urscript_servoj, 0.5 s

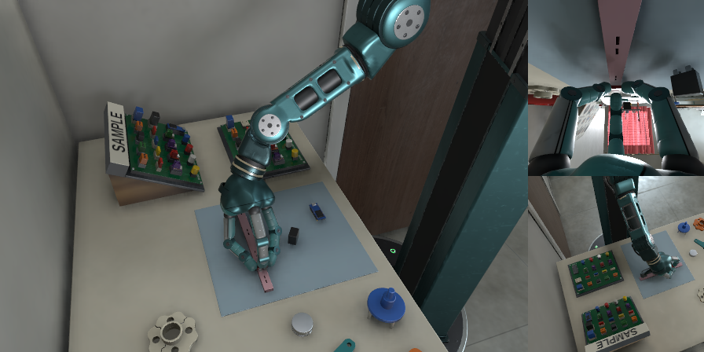R joints -24 6 54 36 -29 -162, 342 266 786, -26 64 -72, -94 0 35, 11, tips 0 -17 152, 16 9 152, -5 3 148. Torso joints 839. Base. Camera 309 686 1370, 5 -74 -67, -100 -6 0
servoj([-0.4273, 0.1127, 0.9348, 0.6296, -0.4985, -2.8195])
rq_move(236)
set_thumb([0.000, -0.017, 0.152])
set_index([0.016, 0.009, 0.152])
set_middle([-0.005, 0.003, 0.148])
set_torso([0.839])
set_base([0.000, 0.000, 0.0000])

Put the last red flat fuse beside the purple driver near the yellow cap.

servoj([-0.4271, 0.0778, 1.0479, 0.5557, -0.5637, -2.7337])
rq_move(255)
set_thumb([0.000, -0.011, 0.149])
set_index([0.006, 0.004, 0.147])
set_base([0.000, 0.000, 0.0003])
